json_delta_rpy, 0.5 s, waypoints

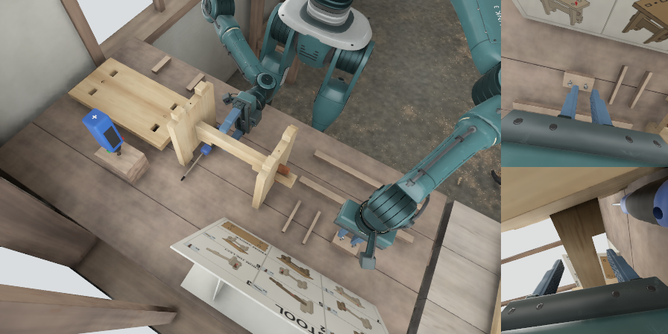R 492 -37 101, 100 2 0, 0 9 -100, 76. L 552 342 75, 0 0 -100, 0 -100 0, 22. Base. Camera 835 196 750, -42 -19 -89, -51 86 6

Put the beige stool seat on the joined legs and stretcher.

{"right": {"position": {"x": -105.3, "y": -14.2, "z": 0.8}, "rotation": {"roll": 0.2, "pitch": -0.3, "yaw": 0.1}, "grip": 0.91}, "left": {"position": {"x": -0.6, "y": -2.5, "z": -30.3}, "rotation": {"roll": -0.1, "pitch": 0.3, "yaw": -0.2}, "grip": 0.00}, "base": {"forward": 0.2, "left": 0.1, "turn_left": 0.0}}
